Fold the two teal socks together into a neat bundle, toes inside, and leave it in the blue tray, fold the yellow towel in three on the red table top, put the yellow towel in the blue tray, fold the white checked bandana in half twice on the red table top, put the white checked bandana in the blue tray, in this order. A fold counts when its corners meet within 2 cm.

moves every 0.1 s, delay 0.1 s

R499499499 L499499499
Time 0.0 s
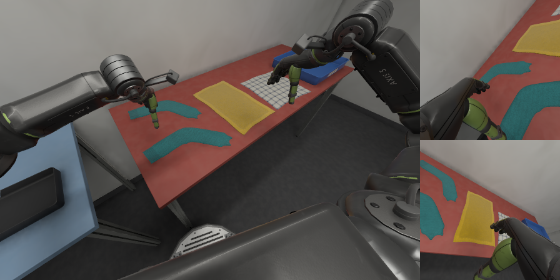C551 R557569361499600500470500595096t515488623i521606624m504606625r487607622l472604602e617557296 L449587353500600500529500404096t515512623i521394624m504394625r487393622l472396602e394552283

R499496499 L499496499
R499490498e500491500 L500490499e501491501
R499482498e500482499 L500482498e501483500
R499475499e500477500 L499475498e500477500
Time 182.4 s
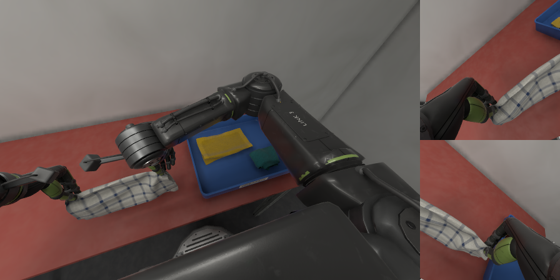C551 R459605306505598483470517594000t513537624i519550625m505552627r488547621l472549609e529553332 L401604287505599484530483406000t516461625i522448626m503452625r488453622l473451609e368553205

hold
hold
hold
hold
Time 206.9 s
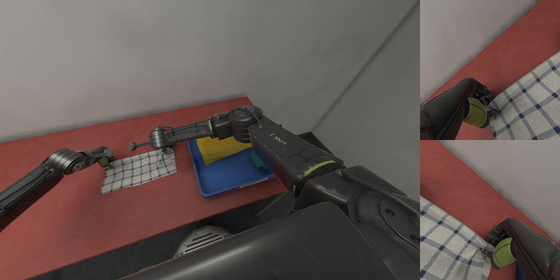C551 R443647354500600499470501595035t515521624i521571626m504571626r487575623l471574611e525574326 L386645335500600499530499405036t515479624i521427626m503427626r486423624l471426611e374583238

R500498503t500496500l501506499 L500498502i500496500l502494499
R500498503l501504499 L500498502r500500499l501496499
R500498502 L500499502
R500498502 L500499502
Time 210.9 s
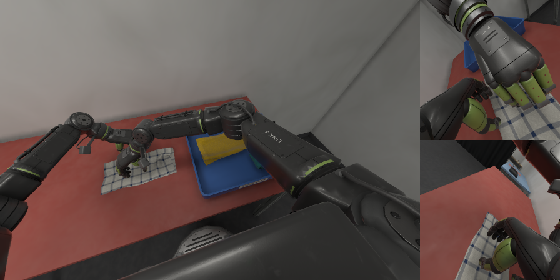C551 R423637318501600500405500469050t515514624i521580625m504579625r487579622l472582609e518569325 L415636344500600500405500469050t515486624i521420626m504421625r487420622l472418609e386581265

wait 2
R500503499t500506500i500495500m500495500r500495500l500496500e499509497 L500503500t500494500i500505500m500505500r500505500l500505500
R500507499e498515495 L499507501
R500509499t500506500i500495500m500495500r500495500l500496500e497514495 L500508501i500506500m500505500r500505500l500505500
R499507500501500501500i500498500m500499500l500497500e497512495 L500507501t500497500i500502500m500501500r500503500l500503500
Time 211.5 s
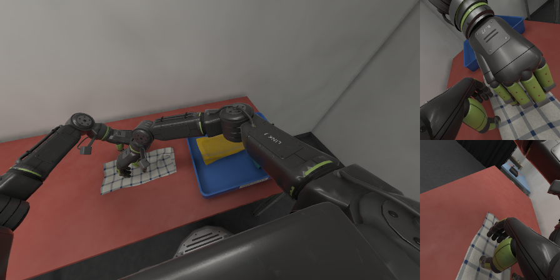C551 R423639318501600500405500469041t515519625i521575625m504575625r488575622l472578609e518573324 L414638345500600500405500469041t515481624i521425626m504425625r487424622l472422609e387582266

R499507500t501509498i500495499m500498499e497511495 L500507500t500491498i500505499m500503499
R500505499t500503500i500497500m500498500e497508496 L500504500t500497500i500503500m500501500
Rt500499500i500499500m500499500e498506497 L500502500t500501500i500501500
R501500500 Li500498500
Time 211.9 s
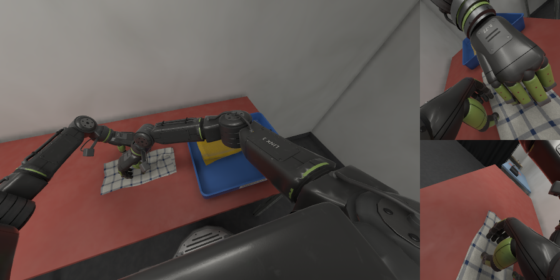C551 R422642319500600500405500469032t515525624i521571625m504573625r488574622l472576609e518576322 L414641345500600500405500469033t515476624i521429625m504427625r487427622l472425609e388583267

Rt500497500i500501500
hold
R502500499 L502500499
R502506499 L502507498500501500500
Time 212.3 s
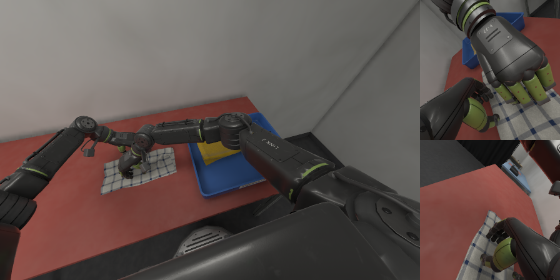C551 R422643319500600500405500469036t515521624i521572625m504573625r488574622l472576609e518577322 L413642345500600500405500469037t515479624i521427625m504427625r487427622l472425609e388583267

R503514499500500499500 L502514498
R502516499 L502516499
R502514499 L501514499
R501509499 L501509499501500500500
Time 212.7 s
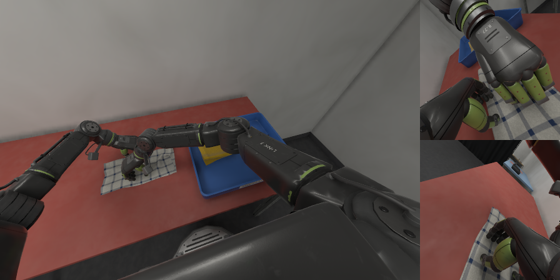C551 R422649319501600500405501469036t515521624i521572625m504573625r488574622l472576609e517581320 L414648345500600500405500470037t515479624i521427625m504428625r487427622l472425609e391586268

R501505499 L501505499
R502505499i500501500 L500505499
R502505500
Li500499501m499498501
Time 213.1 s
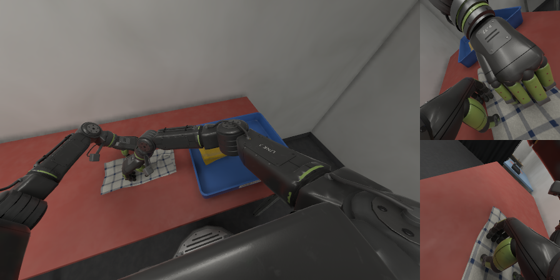C551 R421649320501600500405501469037t515520624i521572625m504572625r488574622l472576609e515581320 L413648346501600501405501470036t515480624i521428625m504428625r487427622l472425609e390586269

Rt500501501i500502501
Li500498501
hold
Lm500497501
Lt500499501
Rt500507500i500495500m500495500r500495500l500495500 Lt500495501i500504501m500504501r500505500l500505500
R501505499t500506500 L499505498t500495500i500505500m500504500
R500504499t500507500i500494500m500495500r500495500l500495500 L498505498t500493500i500506500m500505500r500505500l500505500
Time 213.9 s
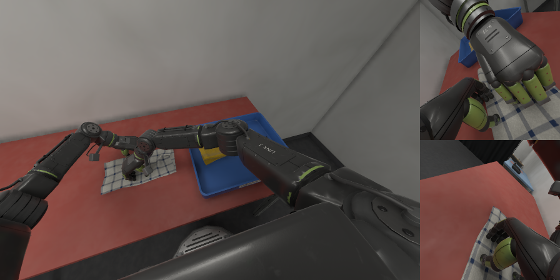C551 R421649320501600500405501469033t515522625i521570626m504570625r488571622l472573609e515581320 L413648346501600501405501470033t515478625i521429626m504429626r487429622l472427609e390586269

R499504499t501507499i500494500m500495500r500495500l500495500 L496505497t500493499i500507499m500506499r500505500l500505500
R499504499t501507499i500494500m500495500r500495500l500495500 Lm500505500r500505500l500505500
R499504498t500506500i500494500m500495500r500494500l500494500 L497504497t500495500i500506500m500505500r500505500l500505500
R500503498t500505500i500494500m500495500r500494500l501494500 L497504497t500496500m500505500r500505500l501506500
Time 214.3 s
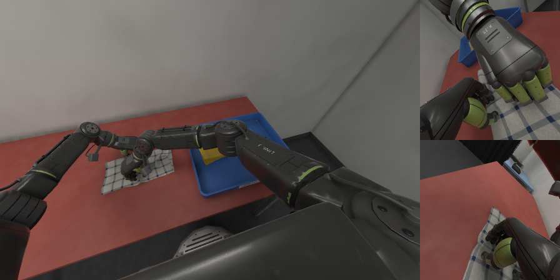C551 R420649319501600500405501469020t515528624i521563626m504564625r488565622l472567609e514581319 L413648346501600501405501470022t515472624i521435625m504436625r487435622l472434609e390586268

R500503499t500504500i500494500m500495500r500494500l501494500 L497504497t500496500i500505500m500505500r500505500l501506500
R499504499t501506500i500494500m500495500r500494500l500494500 L496505497t500495500i500501500m500505500r500505500l500505500
R499504498t501506500i500494500m500495500r500494500l500494500 L496505496t500495500m500505500r500505500l500505500
R500504498t500506500i500494500m500495500r500494500l500494500 L496505496t499494500m500506500r500505500l500505500
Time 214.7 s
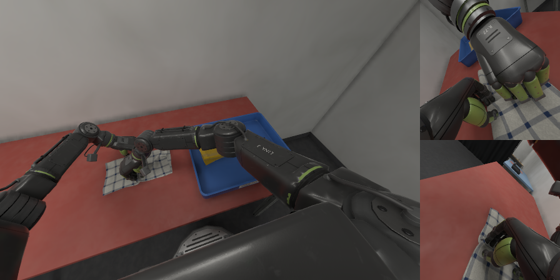C551 R419649319501600500405501469010t515532625i521556626m504558625r488557622l472559610e513581319 L411648346501600501405501470014t516468625i521437626m504440626r487442622l472440609e390586268

R499504498t500507499i500493499m500495500r500494500l500494500 L497505497t499494499m500506499r500505500l500505500
R499504498500499499500t500504499i500493498m500495500r500494500l500494500 L497505497t499494499m500506499r500505500l500505500
R499504498t501502499m500495500r500494499l500494500 L496505497t499494499m500501499r500506500l500505500
R499503498500500500500m500495500 L496504497r500506500l500505500
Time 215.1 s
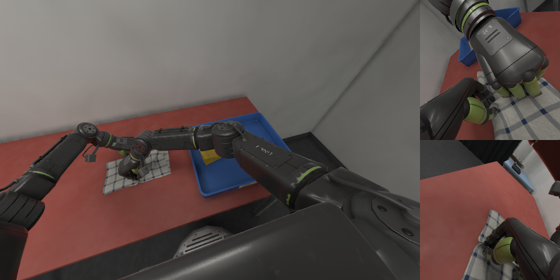C551 R418649318502600501405502469002t514533625i521550625m504552626r487550622l472552610e511581318 L410648345501600501405501470007t517463625i521437626m504445626r487448622l472447609e389586268

R499503498t501508498i500498499m500499499 L496505497t498495500
R499504498t502517495i499495498m500499498r500499500 L496505497t498495500
Rt503524492i499491496m501497497 Lt498495500m500501500
R501503499t503525491i499489495 L498504497t498494500
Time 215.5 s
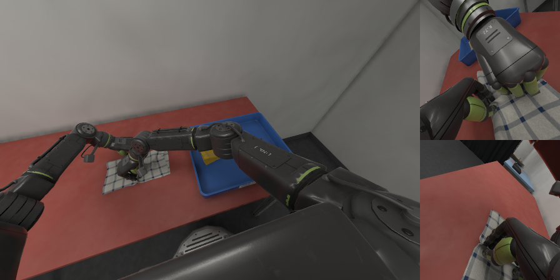C551 R417649318501600501405502469001t514534625i521550625m504550625r487548622l472548610e510581317 L409648345501600501405501470004t517459625i521437626m504442626r487453622l472451609e389586267

Li500502499r500498500l500499500
Lt499491496i500507498m500504498r500494500l500494500
R502503498i497489496 Lt499483493i500513497m500508497r500497500l500496500
Lt500478490i499514496m501509497
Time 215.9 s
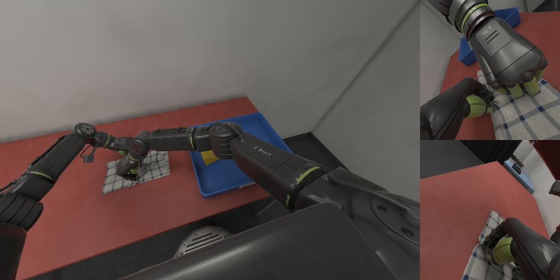C551 R417649318501600501405501469001t515535625i523550625m505550625r487548622l472548610e511581317 L409648345501600501405501470000t517455625i521438625m504443625r487449622l472448609e389586267

L500504498499500501500
Ri500489495m500495498 Lt500479491
hold
hold
